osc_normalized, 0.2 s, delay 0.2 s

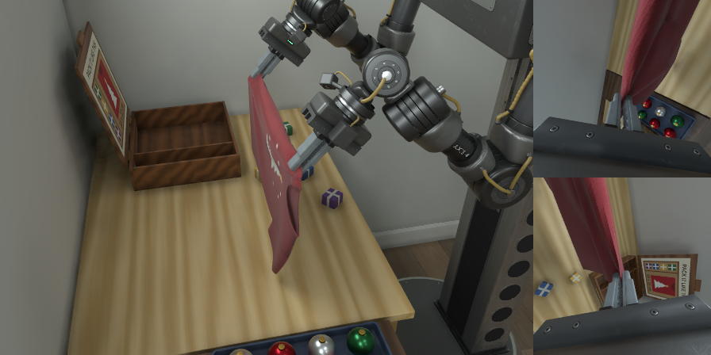R 507 -174 1112, 67 0 -75, 75 0 67, 4. L 508 206 1112, 67 0 -74, -74 0 -67, 6. Base. Camera 696 912 1610, -15 -80 -58, -98 20 -2

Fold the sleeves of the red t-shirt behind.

[0.040, 0.000, -0.053, 0.000, 0.000, 0.000, 0.98, 0.042, 0.001, -0.052, 0.000, 0.000, 0.000, 0.87, 0.000, 0.000, 0.000]
